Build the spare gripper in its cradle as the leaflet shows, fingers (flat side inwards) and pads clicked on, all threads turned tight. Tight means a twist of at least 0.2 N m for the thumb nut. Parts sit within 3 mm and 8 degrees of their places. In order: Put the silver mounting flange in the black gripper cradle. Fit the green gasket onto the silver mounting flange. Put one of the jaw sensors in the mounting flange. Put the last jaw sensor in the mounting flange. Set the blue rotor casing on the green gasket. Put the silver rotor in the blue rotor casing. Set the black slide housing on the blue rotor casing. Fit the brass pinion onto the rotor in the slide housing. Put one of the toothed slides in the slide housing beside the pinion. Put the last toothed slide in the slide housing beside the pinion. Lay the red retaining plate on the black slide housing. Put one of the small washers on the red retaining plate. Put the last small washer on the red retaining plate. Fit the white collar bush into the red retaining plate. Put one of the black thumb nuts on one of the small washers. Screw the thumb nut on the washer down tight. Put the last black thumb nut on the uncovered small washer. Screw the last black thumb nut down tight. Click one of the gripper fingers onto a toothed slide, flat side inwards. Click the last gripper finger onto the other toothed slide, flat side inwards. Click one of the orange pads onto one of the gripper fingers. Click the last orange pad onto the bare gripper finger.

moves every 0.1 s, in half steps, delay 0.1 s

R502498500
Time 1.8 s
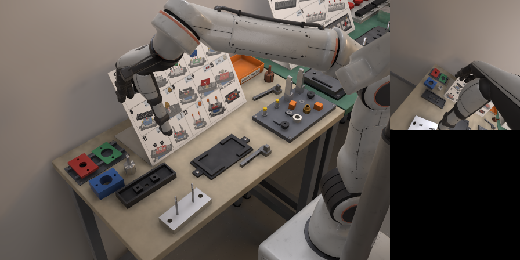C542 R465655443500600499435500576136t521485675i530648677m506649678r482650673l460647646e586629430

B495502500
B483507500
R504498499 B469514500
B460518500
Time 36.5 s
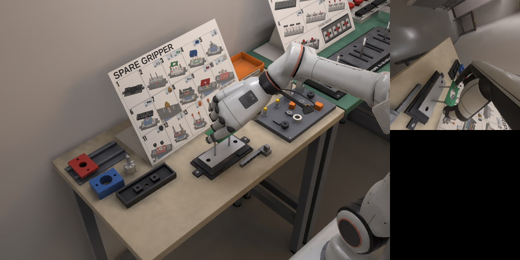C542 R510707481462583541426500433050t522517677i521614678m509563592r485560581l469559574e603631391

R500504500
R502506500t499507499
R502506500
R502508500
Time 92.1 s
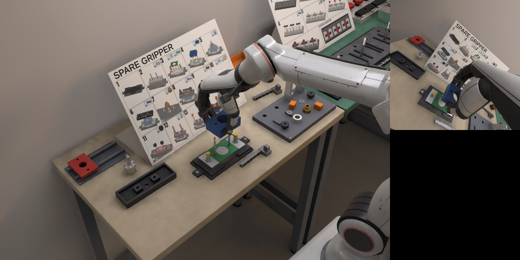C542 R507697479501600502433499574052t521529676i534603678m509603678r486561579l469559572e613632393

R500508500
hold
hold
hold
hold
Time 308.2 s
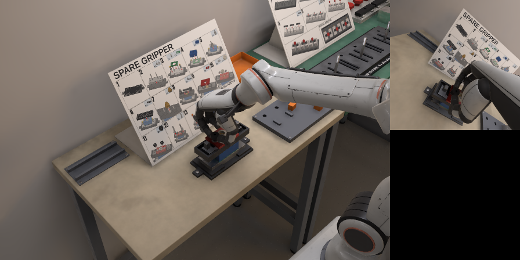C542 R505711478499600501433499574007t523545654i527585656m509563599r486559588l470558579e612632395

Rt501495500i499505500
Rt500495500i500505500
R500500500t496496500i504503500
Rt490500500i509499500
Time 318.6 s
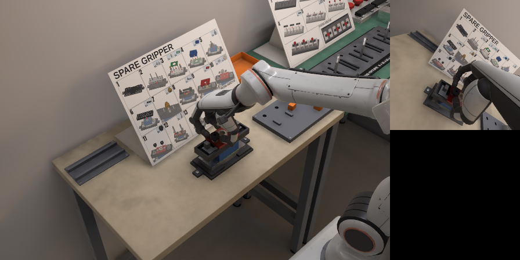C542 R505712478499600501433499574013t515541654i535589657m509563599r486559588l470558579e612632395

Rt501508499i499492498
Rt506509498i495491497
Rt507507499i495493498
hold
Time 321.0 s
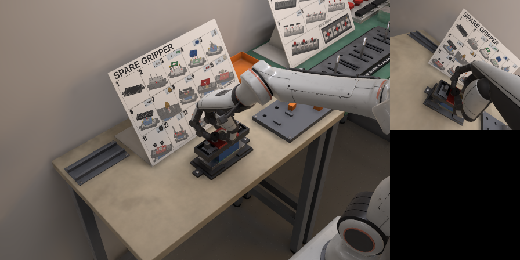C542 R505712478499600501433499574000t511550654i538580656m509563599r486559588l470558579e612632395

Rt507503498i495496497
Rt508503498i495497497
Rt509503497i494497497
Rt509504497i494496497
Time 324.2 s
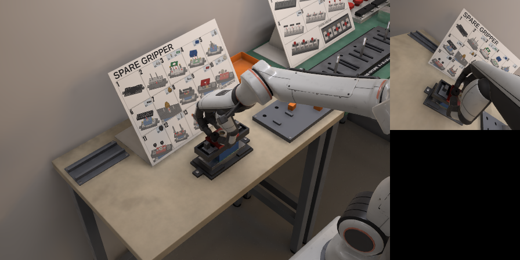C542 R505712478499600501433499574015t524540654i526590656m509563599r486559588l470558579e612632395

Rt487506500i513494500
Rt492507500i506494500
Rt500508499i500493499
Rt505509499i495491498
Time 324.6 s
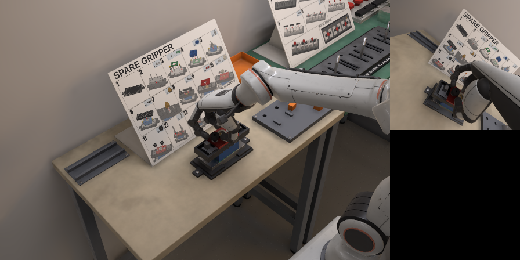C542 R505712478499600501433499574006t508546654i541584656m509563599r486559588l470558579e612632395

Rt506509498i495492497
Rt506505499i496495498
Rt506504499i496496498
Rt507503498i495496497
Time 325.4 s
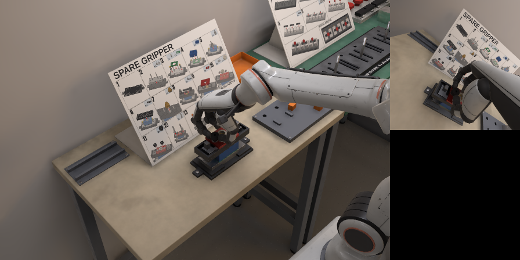C542 R505712478499600501433499574005t517547654i531584657m509563599r486559588l470558579e612632395

Ri496494497
Rt507506497i498494497
Rt502497500i498503500
Rt501494500i500505500
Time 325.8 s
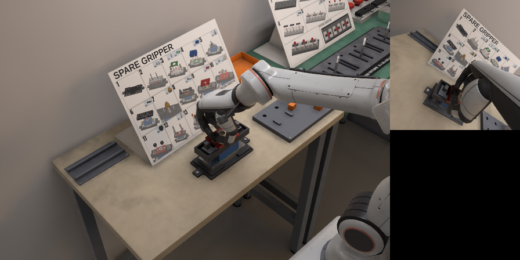C542 R505712478499600501433499574008t524545654i525586656m509563599r486559588l470558579e612632395

Rt498495500i501505500
Rt493497500i506502500
Rt488502500i511498500
Rt486505500i514495500
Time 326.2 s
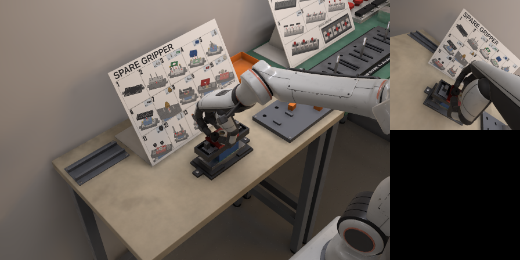C542 R505712478499600501433499574015t520540654i529590657m509563599r486559588l470558579e612632395

Rt490507500i510494500
Rt497507500i503493499
Rt504509499i497492498
Rt506509498i494491497
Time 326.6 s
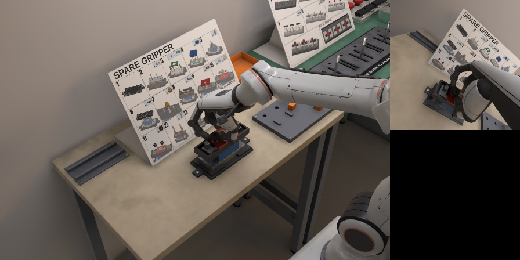C542 R505712478499600501433499574004t509548654i540583656m509563599r486559588l470558579e612632395

Rt506506499
Rt506504499i496496498
Rt507503499i496496498
Rt508503498i495497498
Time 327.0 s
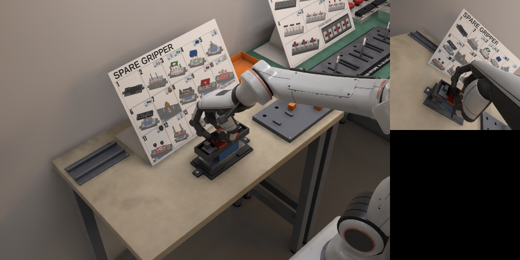C542 R505712478499600501433499574001t512550654i537581656m509563599r486559588l470558579e612632395

Rt508503497i494497497
Rt509504497i494496497
Rt509504497i494495497
Rt509505497i495495497
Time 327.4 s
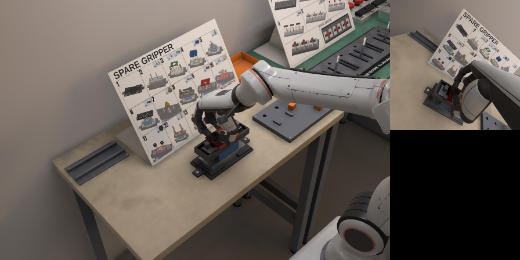C542 R505712478499600501433499574006t517546654i531584656m509563599r486559588l470558579e612632395

hold
Rt503498500i498502500
Rt501495500i499505500
Rt500495500i500505500
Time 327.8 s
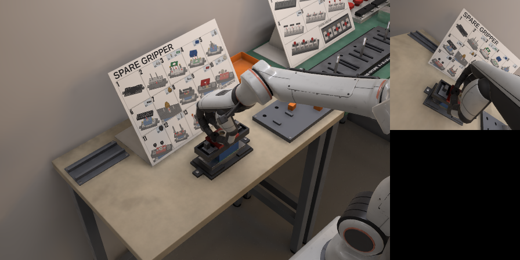C542 R505712478499600501433499574009t524544654i525587656m509563599r486559588l470558579e612632395

R500500500t496497500i504503500
Rt490500500i510499500
Rt486504500i514496500
Rt487506500i512494500
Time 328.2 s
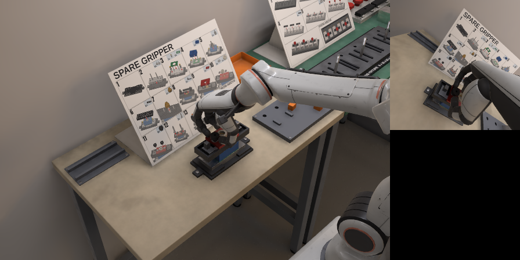C542 R505712478499600501433499574014t517540654i532590657m509563599r486559588l470558579e612632395

Rt494507500i505494500
Rt501508499i498492498
Rt506509498i495491497
Rt507507499
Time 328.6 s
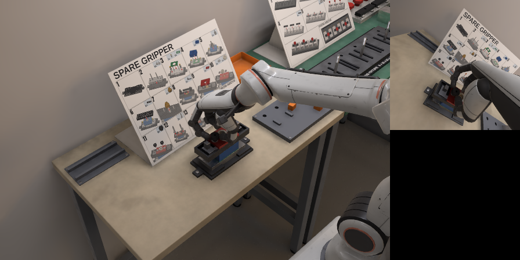C542 R505712478499600501433499574002t510549654i539581656m509563599r486559588l470558579e612632395

Rt506505499i497495498
Rt506504499i496496498
Rt507503498i495497498
Rt509503498i494497498
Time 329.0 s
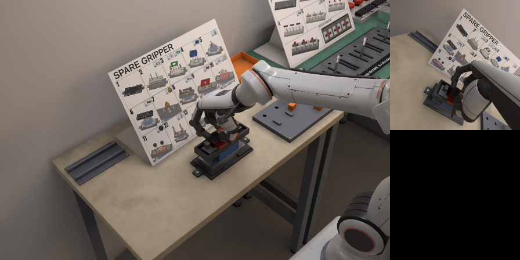C542 R505712478499600501433499574001t512549654i537581656m509563599r486559588l470558579e612632395

Rt510503498i494497498
Rt510504497i494496497
Rt509505497i494495497
Rt508506497i496495497
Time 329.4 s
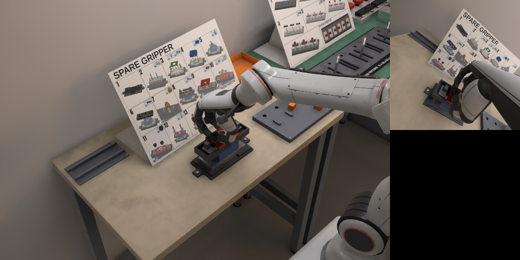C542 R505712478499600501433499574007t520545654i529585657m509563599r486559588l470558579e612632395

Rt504506498
Rt502503499i500498499
Rt501497500i500503500
Rt501495500i500506500
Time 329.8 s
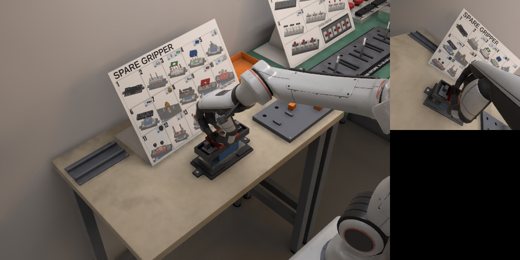C542 R505712478499600501433499574009t524544654i525586656m509563599r486559588l470558579e612632395

hold
hold
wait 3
Rt500501500i499501500m500499505r500500503l500499502
Rm500499506
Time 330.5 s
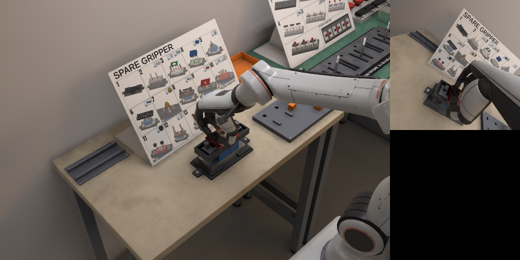C542 R505712478499600501433499574016t524539654i525591656m509563599r486559588l470558579e612632395

R502500500t500504500i499499500r500499505l501498505
Rt500506500i500495500
hold
Ri501495500l500500501
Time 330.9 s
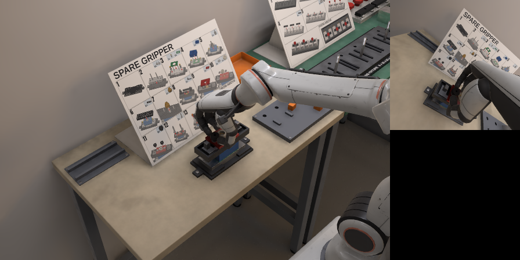C542 R505712478499600501433499574012t524543654i524591657m509562605r486558593l470555584e612632395

Rt500497500i501495500
Rt500498500i500499500
Rt500501499i500498498m500500499r500500499l500500499
Rt500504498i500496497m500500496r500500496l501500496
Rt501505498i501495497m500500495
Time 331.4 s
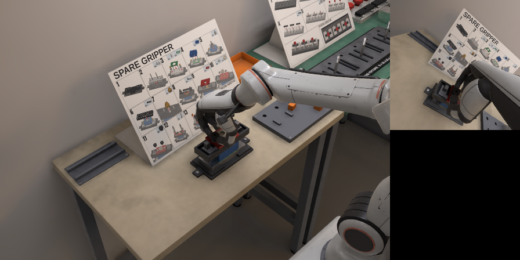C542 R505712478499600501433499575009t524543654i525587656m509562604r486557593l470555584e612632395

Rm500500495r500500496l501501496
Rt500505499i501494498m500500495r500500496l501501496
Rm500500496r500500496
Rm500500496r500501496l500501497
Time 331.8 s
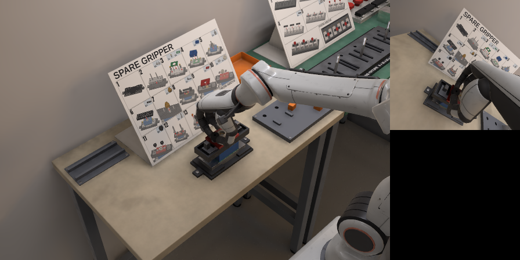C542 R505712478499600501433499575008t525545654i525586656m509562598r486557588l470556579e612632395

Rm500500496r499501496l500501497
Rm500500496r499501496l500501497
Rm500500496r499501496l500501497
hold
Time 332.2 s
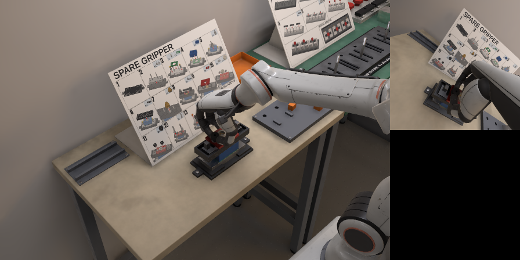C542 R505712478499600501433499575008t524545654i525586656m509562593r486558583l470558575e612632395

Rm500501497r500502498l500501498
hold
hold
Rm500501500r499502499
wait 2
Ri501496498m500500501r500499501l500500501
Rt500497500i500503500m500499503r500499503l500499502
Rt499495500i500505500m500499504r500499504l501499503
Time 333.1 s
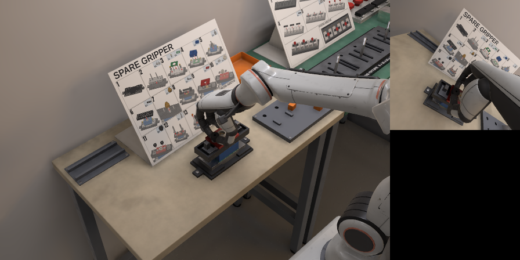C542 R505712478499600501433499575009t524545654i525586656m509564589r485561580l469559573e612632395

Rt495496500i504504500m500499504l501499503
Rt490500500i510500500m500500503r500499503
Rt486504500i513496500m500500503l501500502
Rt488506500i512494500r500499502l501500502
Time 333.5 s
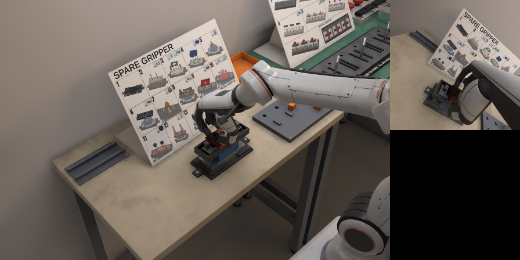C542 R505712478499600501433499574014t521541654i528590656m509563594r485560584l469558576e612632395

Rt495507499i505493499m500500502r500500502
Rt502508499i498492498
Rt506509498i494491497m500500501l500500501
Rt506507499m500500501r500500501
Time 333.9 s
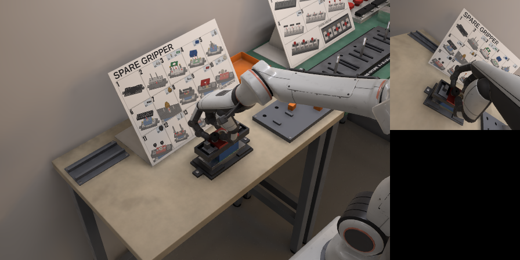C542 R505712478499600501433499574002t509548654i540582655m509563597r486559587l469558578e612632395

Rt506505499
Rt506504499i496496498m500500501l501500501
Rt508503498i495496498r500500501
Rt509503497i494496497m500500501
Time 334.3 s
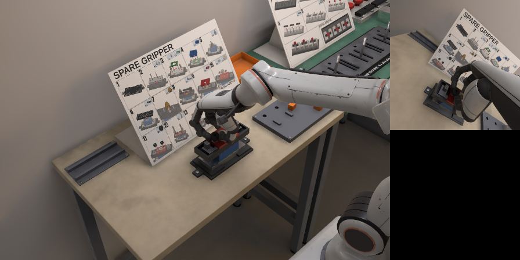C542 R505712478499600501433499574001t512550654i537581656m509563598r486559588l469558579e612632395

Rt509504497i494496497
Rt509505497i494495497
Rt509506497i495495497
Rt508507497i497494497
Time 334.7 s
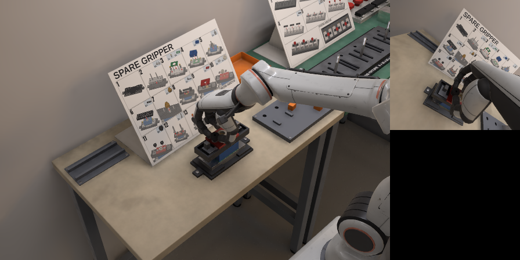C542 R505712478499600501433499574006t518546654i530584656m509563599r486559588l469557580e612632395

Rt504499500i498501500
Rt502497500i499503500
Rt501495500i500505500
Rt498496500i503503500
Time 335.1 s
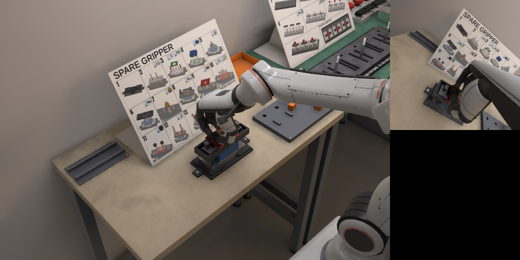C542 R505712478499600501433499574010t524544654i525587656m509563599r486559588l469557580e612632395

Rt492499500i508501500
Rt487503500i512497500
Rt486506500i512494500
Rt492507500i507494500
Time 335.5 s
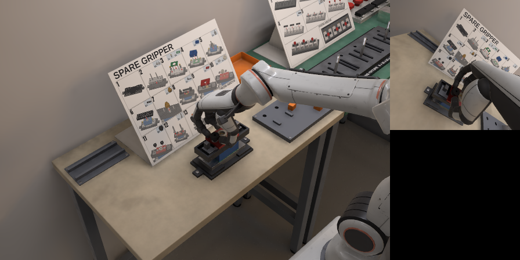C542 R505712478499600501433499574013t516541654i534589656m509563599r486559588l469557580e612632395

Rt499508499i500493498
Rt505509498i496492497
Rt506509498i495491497
Rt506505499i496494498
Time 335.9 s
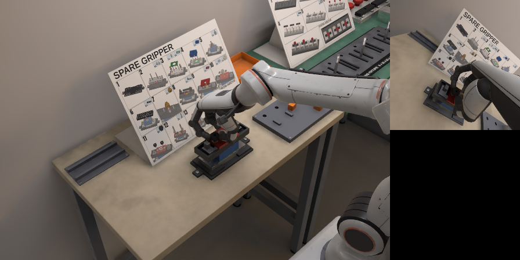C542 R505712478499600501433499574001t510550654i539581655m509563599r486559588l469557580e612632395

Rt506504499i496495498
Rt507504498i495496497
Rt508503498i494496497
Rt509504497i494496497
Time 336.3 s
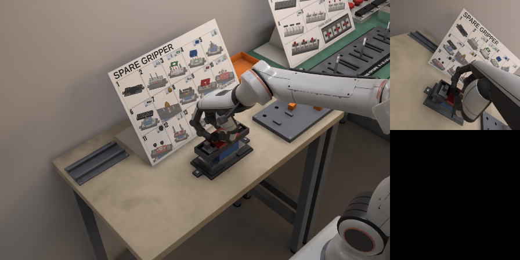C542 R505712478499600501433499574001t512549654i536581656m509563599r486559588l469557580e612632395

Rt510504497i494496497
Rt510505497i495495497
Rt509506497i496494497
Ri498494497
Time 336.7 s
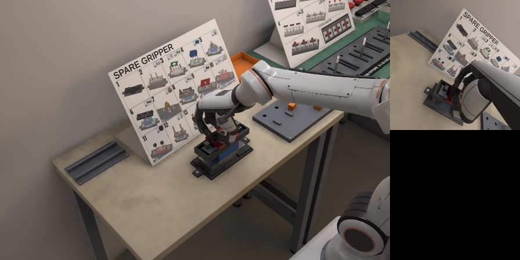C542 R505712478499600501433499574007t520545654i529585656m509563599r486559588l469557580e612632395

Rt502498500i498502500
Rt501495500i499505500
Rt500495500i501505500
Rt495498500i506502500
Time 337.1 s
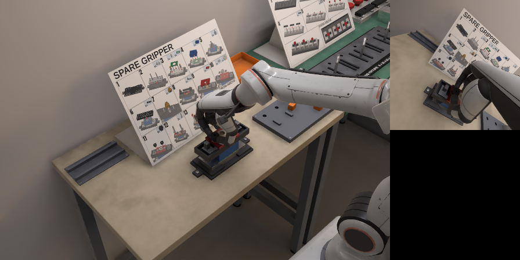C542 R505712478499600501433499574010t524543654i525587656m509563599r486559588l469557580e612632395

Rt489502500i511498500
Rt486505500i513495500
Rt489506500i509494500
Rt496507499i503494499
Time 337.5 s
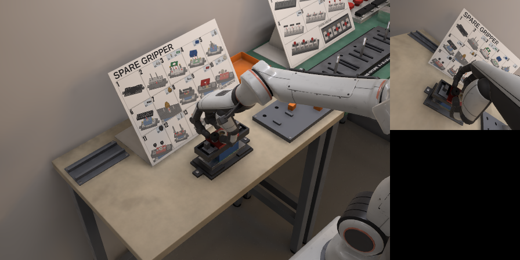C542 R505712478499600501433499574011t514543654i536588656m509563599r486559588l469557580e612632395

Rt503508499i498492498
Rt506509498i495491497
Rt506506499
Rt506505499i496495498
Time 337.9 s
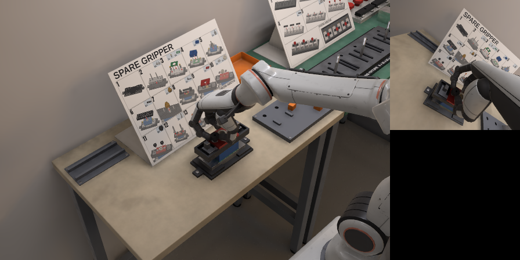C542 R505712478499600501433499574000t511550654i539580656m509563599r486559588l469557580e612632395

Rt507504498i496496497
Rt508503498i495496497
Rt509503498i494496497
Rt509504498i493496497
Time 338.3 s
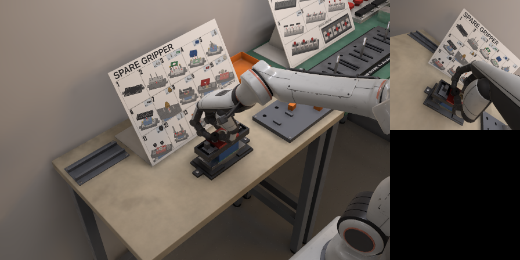C542 R505712478499600501433499574002t513549654i536582656m509563599r486559588l469557580e612632395

Rt510505497i494496497
Rt510506497i495495497
Ri497494497
Rt504498500i497501500
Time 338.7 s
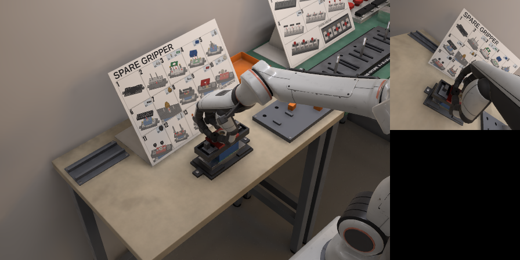C542 R505712478499600501433499574006t519546654i529585656m509563599r486559588l469557580e612632395

Rt502496500i499504500
Rt501495500i500505500
Rt497497500i504503500
Rt491500500i509500500
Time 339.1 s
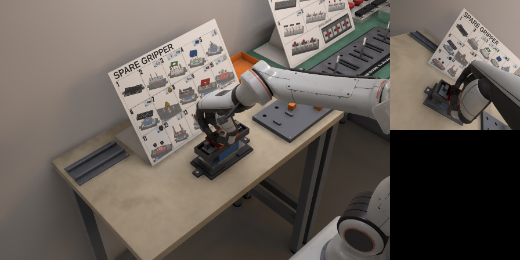C542 R505712478499600501433499574012t524542654i525589656m509563599r486559588l469557580e612632395

Rt487504500i513496500
Rt487506500i512494500
Rt493506499i506494499
Rt500508499i499493498
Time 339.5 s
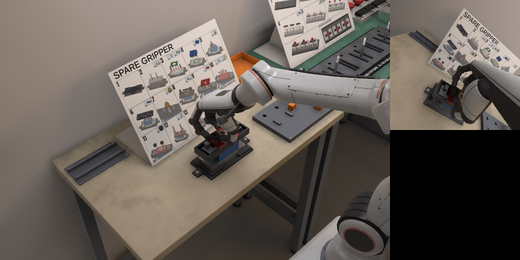C542 R505712478499600501433499574009t511544654i539586657m509563599r486559588l469557580e612632395

Rt506509498i495491497
Rt507507499i495493498
Rt506505499i496495498
Rt507504499i496496498
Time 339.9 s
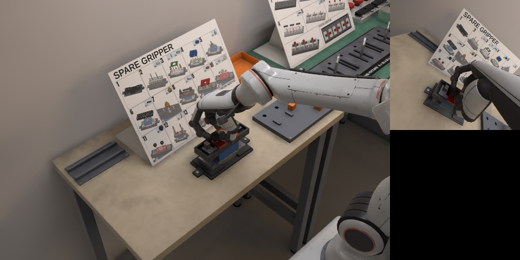C542 R505712478499600501433499574000t511550654i538580656m509563599r486559588l469557580e612632395

Rt507504498i495496497
Rt509503497i494496497
Rt510504497i494496497
Rt510504497i494496497
